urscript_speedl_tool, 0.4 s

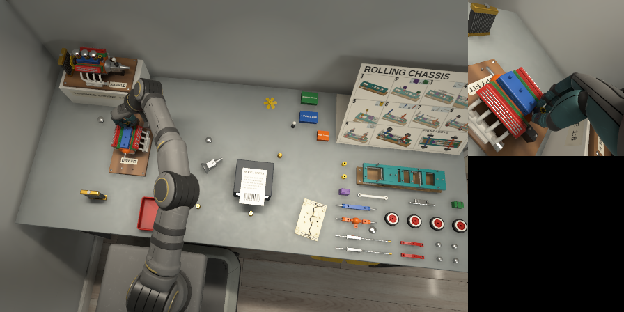R -344 1051 455, -2 100 0, -100 -2 -4, 9, tips 13 26 105, 18 48 105, 3 46 106. Base. Camera 1153, 0 95 31, 100 0 0

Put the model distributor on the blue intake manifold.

speedl(in_tool([0.000, 0.000, -0.038, 0.00, 0.00, 0.00]), a=5)
rq_move(186)
set_thumb([-0.001, -0.018, 0.000])
set_index([0.000, 0.021, 0.002])
set_middle([0.000, 0.030, 0.000])
set_base([0.000, 0.000, 0.000])
